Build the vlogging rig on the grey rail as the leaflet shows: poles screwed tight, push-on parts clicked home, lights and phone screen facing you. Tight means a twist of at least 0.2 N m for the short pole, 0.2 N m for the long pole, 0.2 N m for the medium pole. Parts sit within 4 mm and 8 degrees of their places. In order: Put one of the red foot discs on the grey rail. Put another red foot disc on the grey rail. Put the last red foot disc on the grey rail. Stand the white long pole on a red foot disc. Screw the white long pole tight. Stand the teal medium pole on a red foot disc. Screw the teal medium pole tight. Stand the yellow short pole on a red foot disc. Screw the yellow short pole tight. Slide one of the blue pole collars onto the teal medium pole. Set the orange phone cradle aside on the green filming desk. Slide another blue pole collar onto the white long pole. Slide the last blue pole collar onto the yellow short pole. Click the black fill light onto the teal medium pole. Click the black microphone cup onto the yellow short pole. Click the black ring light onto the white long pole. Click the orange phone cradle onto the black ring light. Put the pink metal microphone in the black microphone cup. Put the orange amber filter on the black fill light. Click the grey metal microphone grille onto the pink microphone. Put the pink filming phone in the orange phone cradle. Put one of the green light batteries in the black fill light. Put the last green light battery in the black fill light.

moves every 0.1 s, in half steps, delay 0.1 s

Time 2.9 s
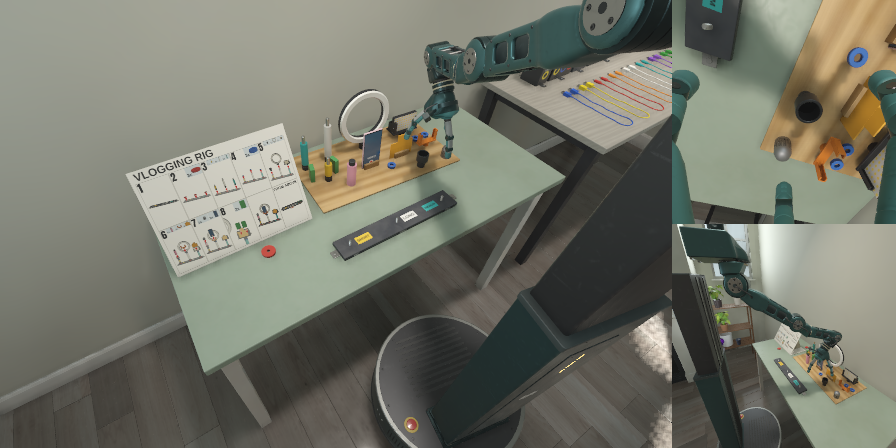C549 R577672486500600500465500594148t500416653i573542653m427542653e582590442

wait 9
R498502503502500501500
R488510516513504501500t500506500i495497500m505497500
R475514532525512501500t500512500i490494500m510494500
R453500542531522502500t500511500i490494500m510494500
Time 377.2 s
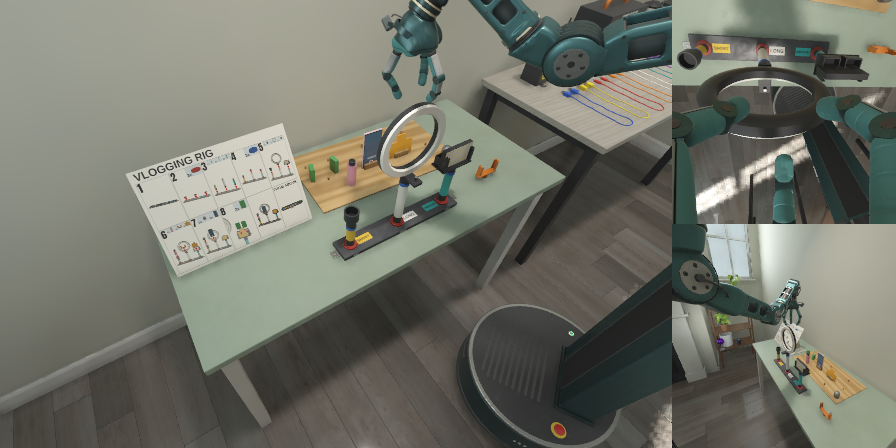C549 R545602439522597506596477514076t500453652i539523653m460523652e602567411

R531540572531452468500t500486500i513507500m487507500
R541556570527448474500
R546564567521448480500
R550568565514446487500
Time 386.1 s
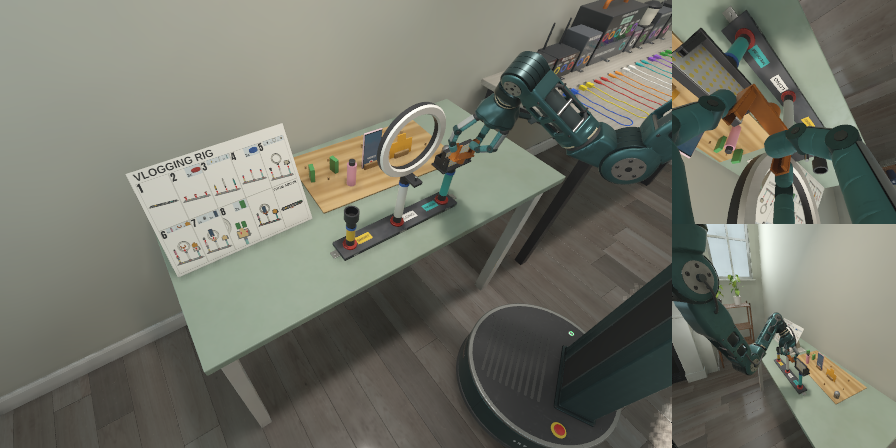C549 R582641429478597504451492413056t500447652i493496634m458524652e641613389

R407486450515496495500
R410488455514500491500
R419490462511504490500
R442492478504510488500
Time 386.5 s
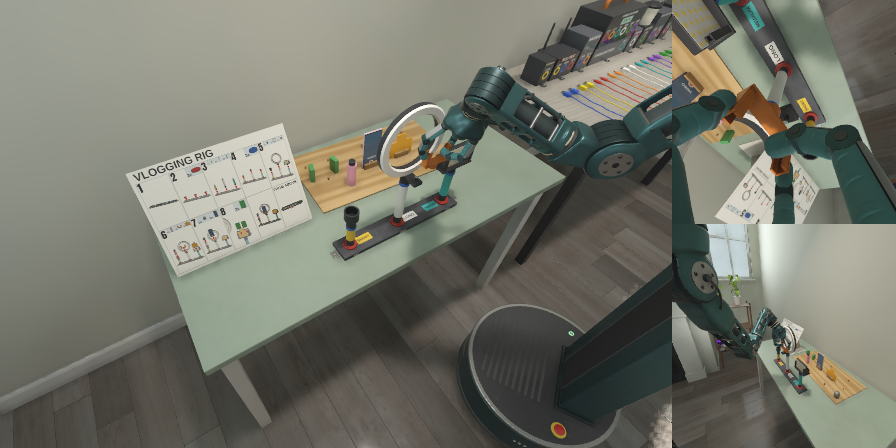C549 R560638418484597516453507412056t500447652i493496634m458524652e621602383

R466496493498512488500
R485510501496508493500
R499522503
R503516501
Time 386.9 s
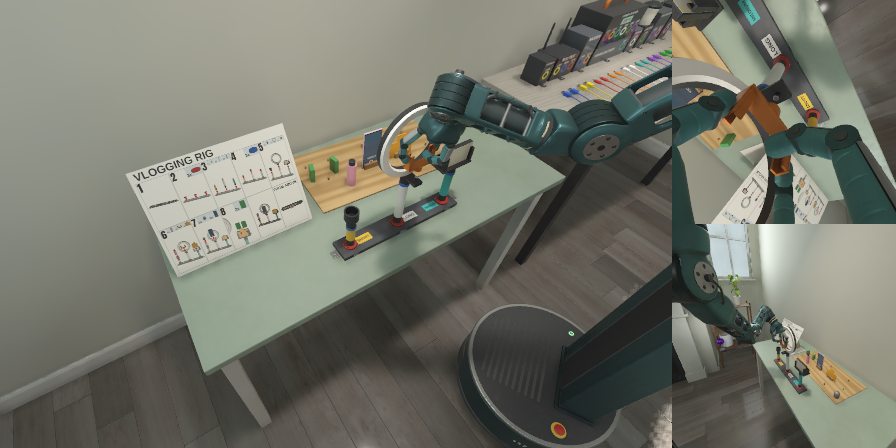C549 R553638416492598517448510415056t500447652i493496634m458524652e613595384

R502506499500500500500
hold
hold
R499508503497498499500
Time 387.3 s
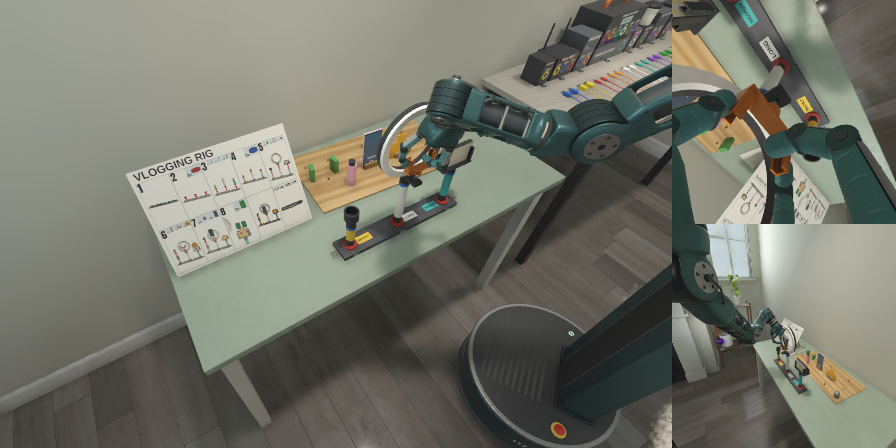C549 R553640416492598517448510415056t500447652i493496634m458524652e614595384

R499516503497498497500
R501516502497498497500
R500516500
R500520500
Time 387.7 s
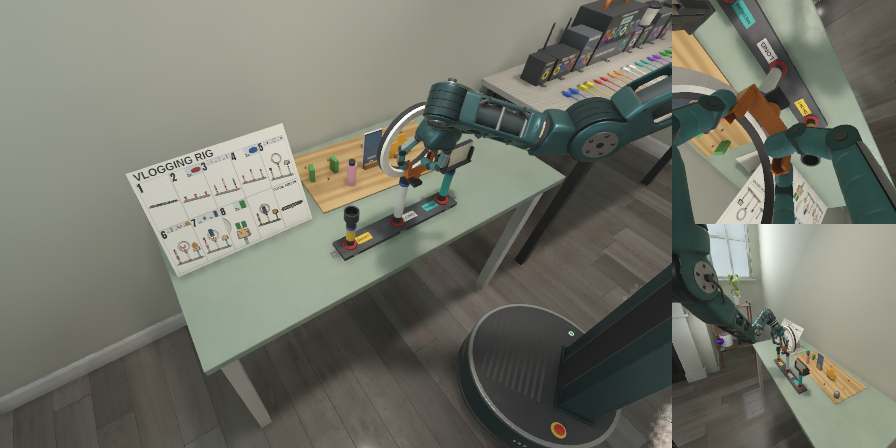C549 R553643416493599515449509414056t500447652i493496634m458524652e613595384

R499520498
R502512499
R500504500
hold
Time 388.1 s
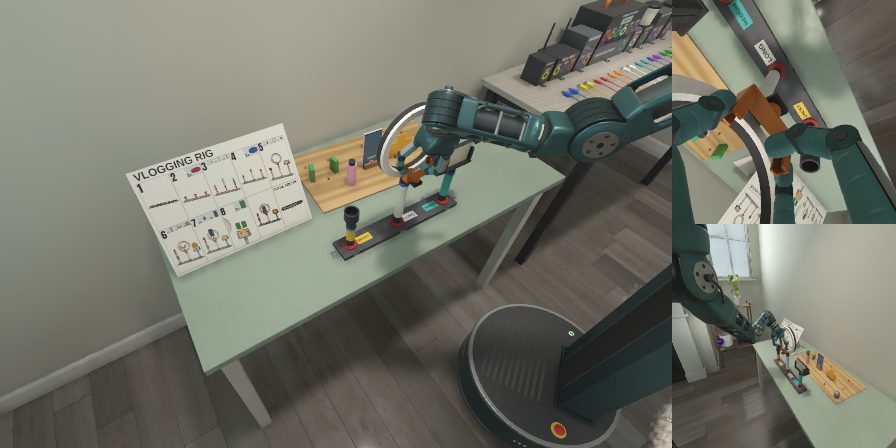C549 R553646416493599515449509414056t500447652i493496634m458524652e613595384

hold
R500510500
R500516500
R500522500
R500528500
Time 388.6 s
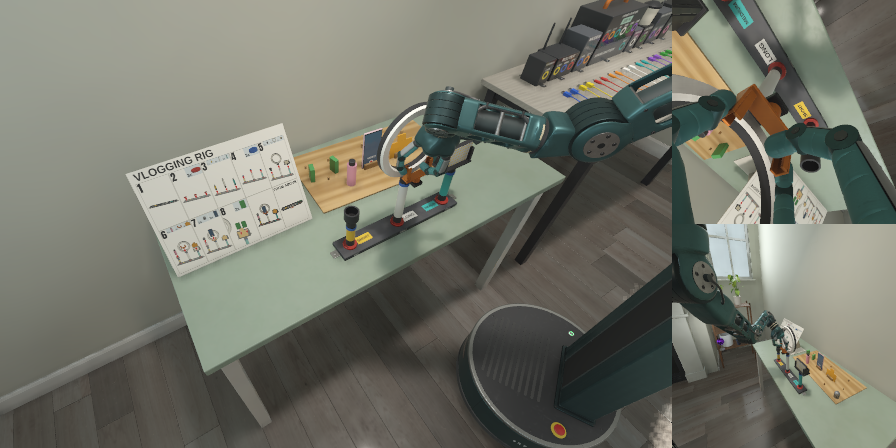C549 R553647416493599515449509415056t500447652i493496634m458524652e613595384

R500534500
R500536500
R500536500
hold
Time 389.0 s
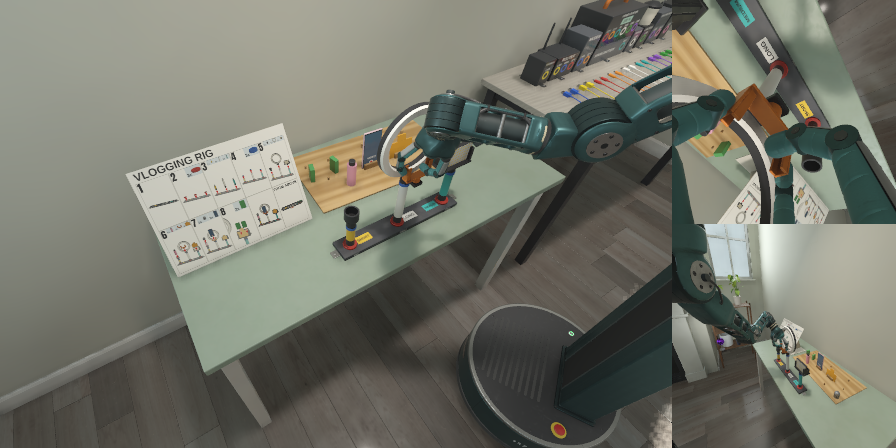C549 R553647416491598517448510415056t500446652i493496634m459524651e613595384

hold
R500522500
R500510500
R501498502
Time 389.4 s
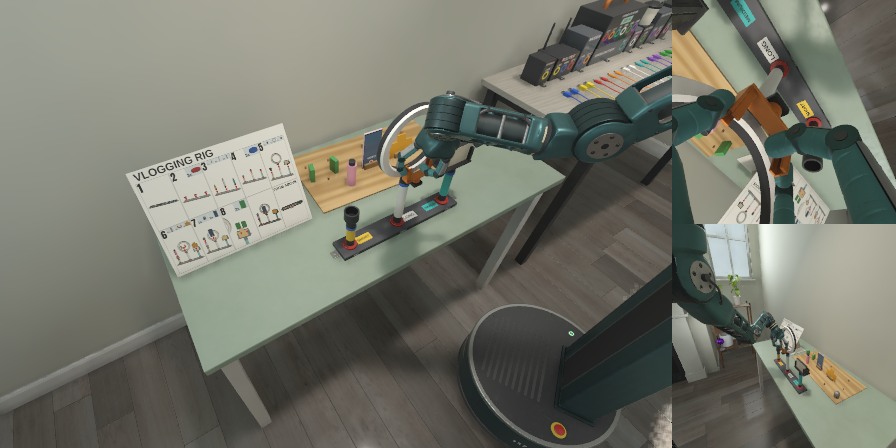C549 R553647416492598517448511415056t500446652i493496634m459524651e613595384

R502490499
R502488499
hold
hold
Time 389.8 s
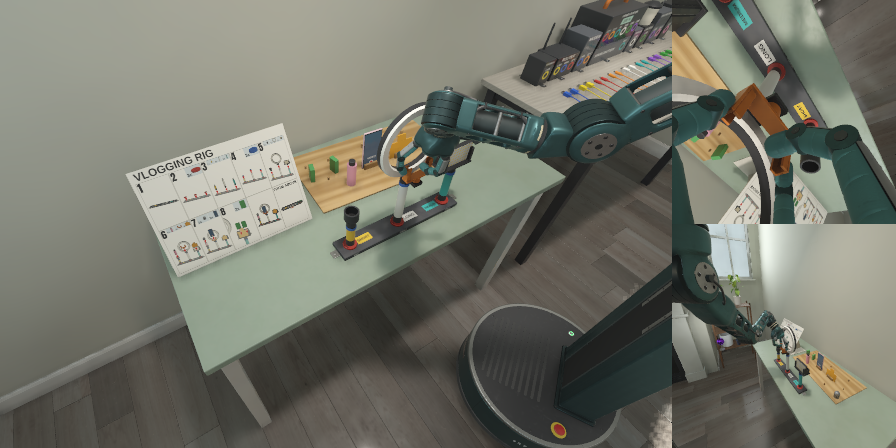C549 R553647416494599514449509415056t500446652i493496634m459524652e614595384

R500496500
R500500500t500537491m543475481
Rt500513499m516491497
Rt500499500m500500501
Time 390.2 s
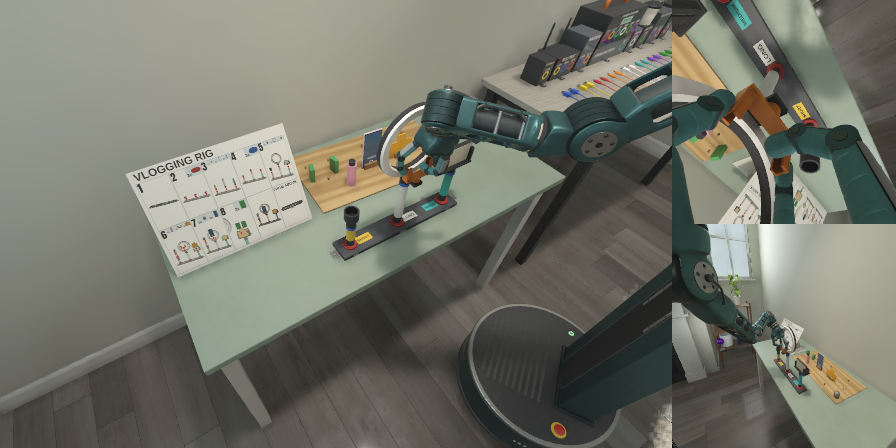C549 R553647416494599514449509415057t500446652i493496634m459524652e613595384

Rt500499500i501501500m499500500
R500502500t500499500i502501501m499501500
Rt500499500i503502501m499501500
Rt500496500i514508509m496502500
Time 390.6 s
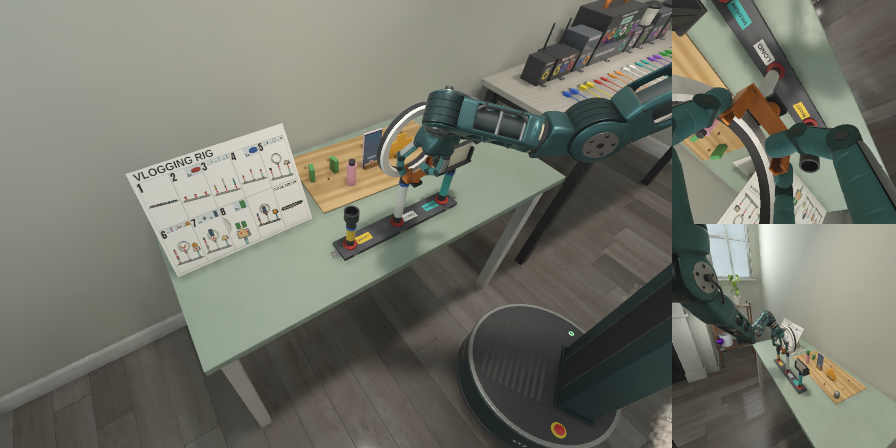C549 R553646416493599514449509414060t500443652i494496634m457525652e613595384

Rt500490500i530517515m490506500
Rt500485500i542524516m486508500
Ri542524510
Rt500496500i534520504m495503500
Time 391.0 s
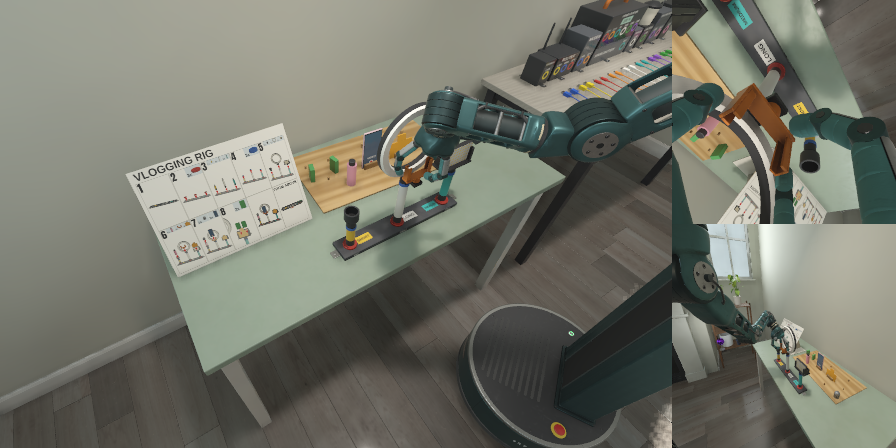C549 R553647416493599514449509414083t500433652i519511648m448530653e613595384

Rt500502500i521512501m501500500
Rt500504500
Rt500504500i505503500m502499500
R500496500t500504500
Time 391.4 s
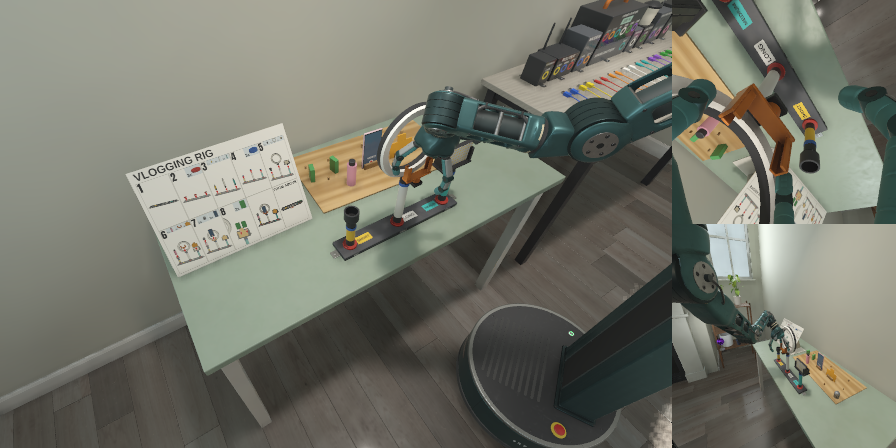C549 R553647416493599514449509414114t500430652i553530653m444533653e613595384

R500480500t500505500
R500462500t500506500i498499500m502499500
R500454500t500510500i493496500m507496500
R499456498502498499500t500511500i490494500m510494500
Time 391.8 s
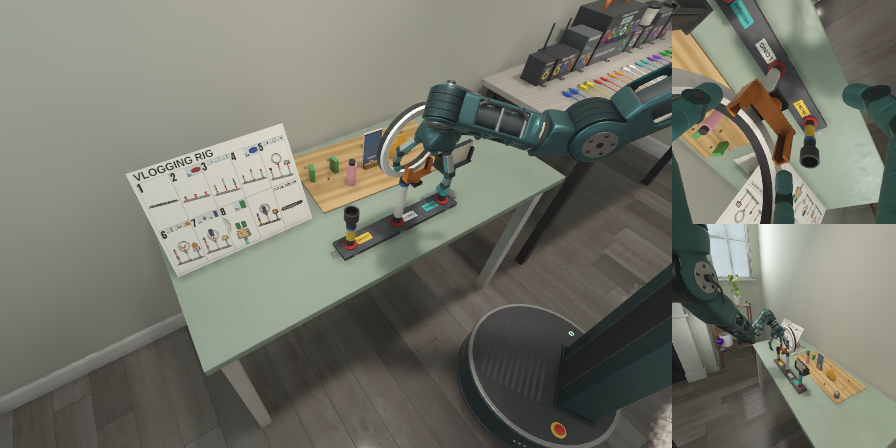C549 R553642416493599514449509414110t500436652i554531653m445532653e613594384

R494474489502492499500t500509500i490494500m510494500
R487490475504486499500t500506500i490494500m510494500
R477494451504480499500t500504500i490494500m510494500
R467490429503476497500t500505500i490494500m510494500
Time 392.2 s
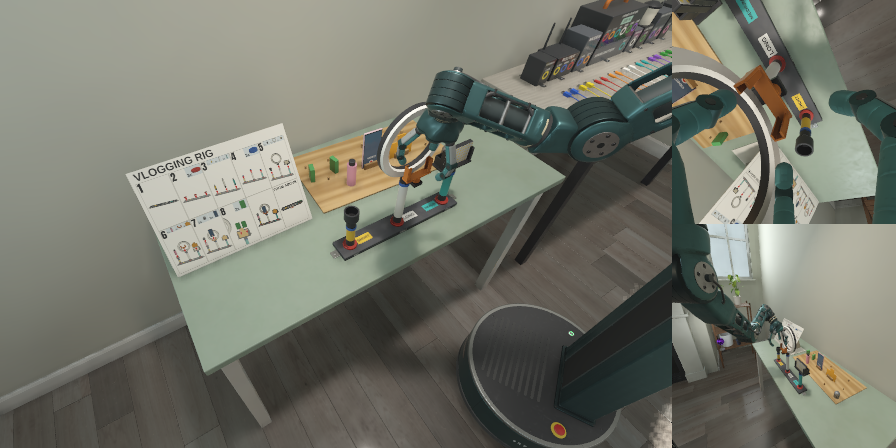C549 R552636414493598516454511412086t500447652i543525653m456526653e612594382

R462486414503478497500t500509500i489494500m510494500
R463482405501480496500t500512500i495497500m509495500
R466480402501482496500t500512500i495497500m505497500
R470478400499484496500t500501500
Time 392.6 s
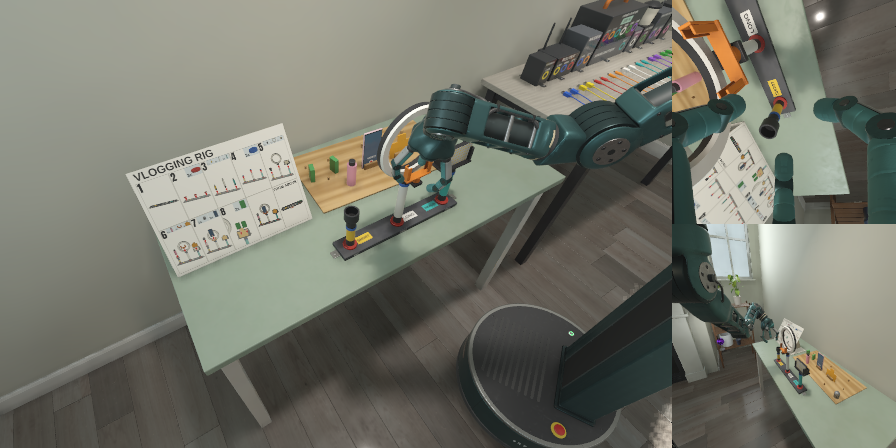C549 R544633396493598516470514406062t500457652i532518653m467519653e608589373

R474476401497484499500t500510497i483490494m515491494
R476474400497484499500t500502500i499499500m502499500
R479474402497484499500t500504501
R481472401496482501500t500503500i499499500m502499500
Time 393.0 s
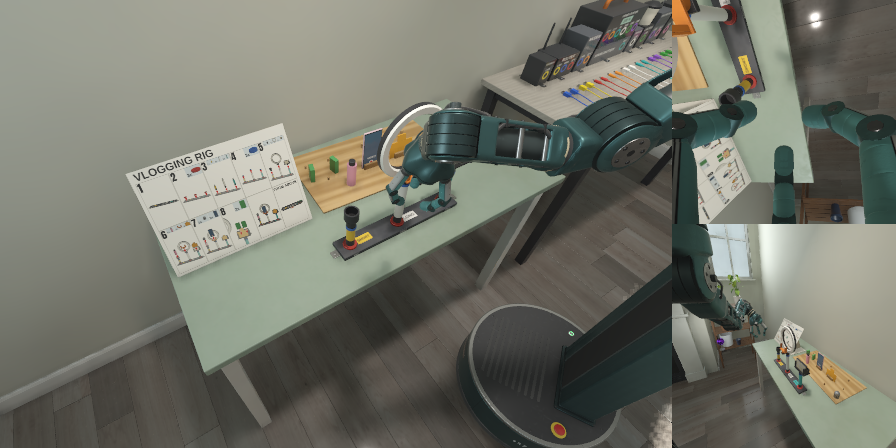C549 R537627371493599515484513402043t500466651i523514651m476514651e602578358

R484470400497482503500t500501501i503502501m497502501
R487470401497482503500
R490470404497482503500
R493472412497482503500
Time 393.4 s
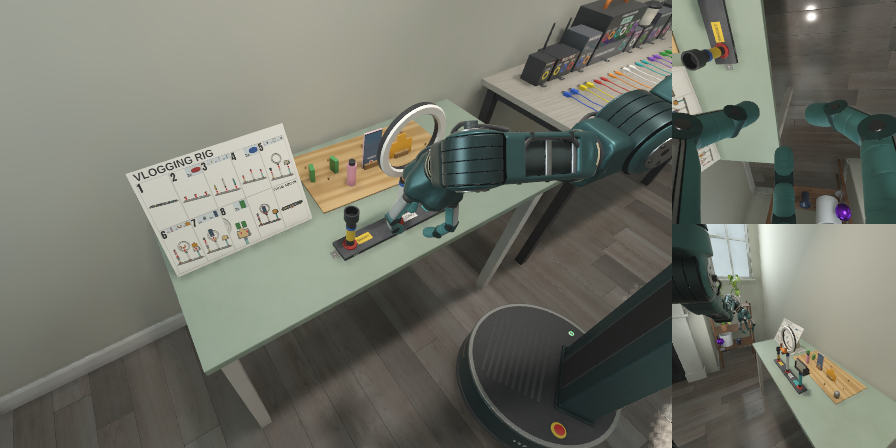C549 R534622351490599512495512401047t500467652i527515652m473515652e601572350

R495478430497484503500
R497484448497488503500
R497490473
hold
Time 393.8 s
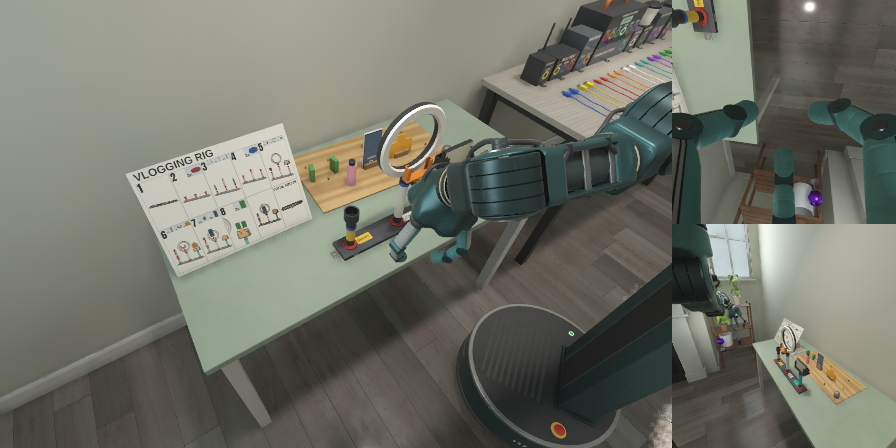C549 R533617335486599509507510401050t500466653i528516653m472516652e601565341

hold
hold
B500500499
B506500492
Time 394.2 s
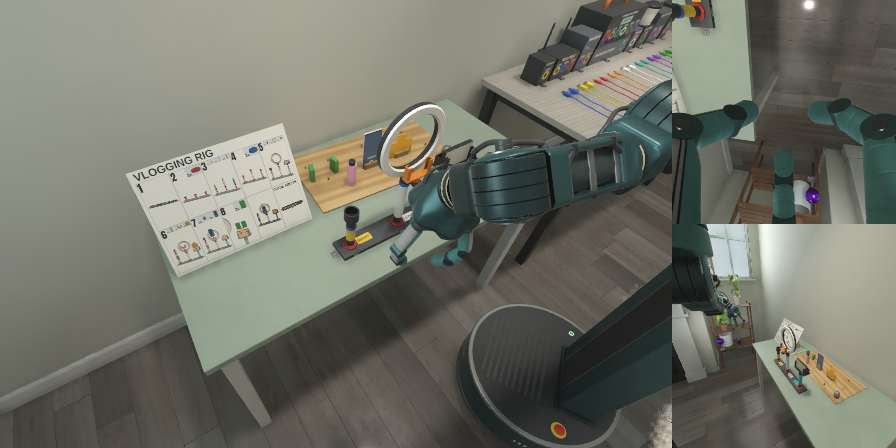C549 R533616334486599509507510401050t500466653i528516653m472516652e601564341

B518500478
B531499466
R490506513 B541499458
R489506514 B549499449
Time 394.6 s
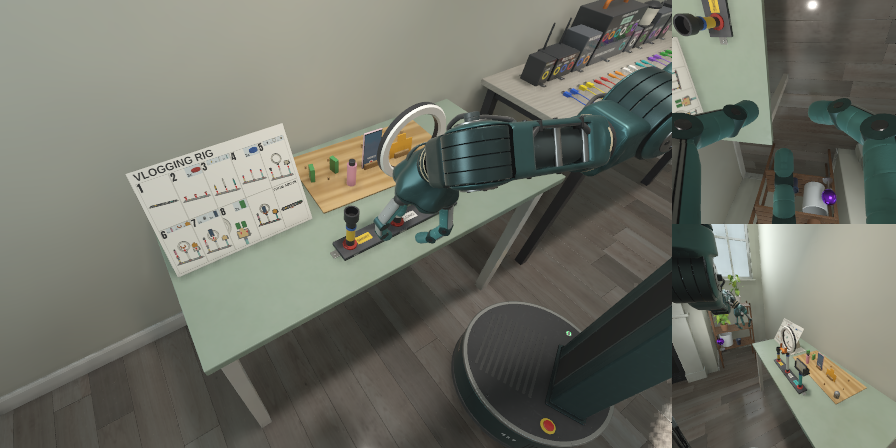C549 R526615350486599510499510401050t500466653i528516653m472516652e593564352

B553498441
B554498437
R505496501 B552498438
B547499444
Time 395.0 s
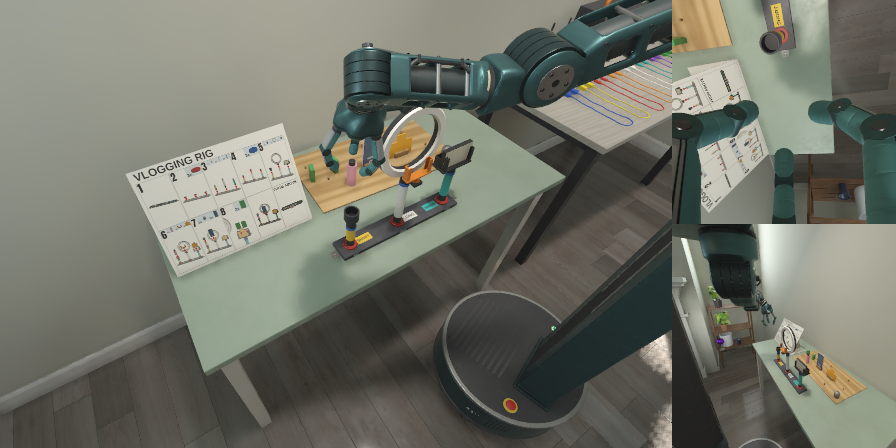C549 R505617396489599512481510402050t500466653i528516653m472516652e574564384

R504498499 B539499453
B529500465
R503498492 B516501480
B508501496
